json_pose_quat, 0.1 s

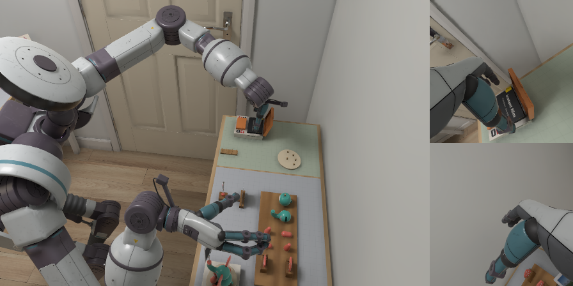R 707 -321 1108, 90 40 -20, 42 -90 8, 119, tips 21 -14 152, 30 130 154, 6 130 155. L 815 316 861, -6 2 -100, -18 -98 -1, 68, tips 21 3 153, 21 -117 154, 9 -54 87. Base. Camera 620 -791 1874, 1 69 -73, 100 -1 0
{"right": {"position": [0.707, -0.321, 1.108], "rotation": [0.106, -0.749, -0.192, -0.625], "gripper": 0.119, "thumb": [0.021, -0.014, 0.152], "index": [0.030, 0.130, 0.154], "middle": [0.006, 0.130, 0.155]}, "left": {"position": [0.815, 0.316, 0.861], "rotation": [0.009, -0.995, 0.090, 0.032], "gripper": 0.068, "thumb": [0.021, 0.003, 0.153], "index": [0.021, -0.117, 0.154], "middle": [0.009, -0.054, 0.087]}, "base": [0.000, 0.000, 0.000]}

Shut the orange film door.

{"right": {"position": [0.706, -0.321, 1.108]}, "left": {"position": [0.820, 0.316, 0.889], "rotation": [0.003, -0.996, 0.090, -0.009], "gripper": 0.067, "index": [0.022, -0.117, 0.154], "middle": [0.009, -0.054, 0.091]}}
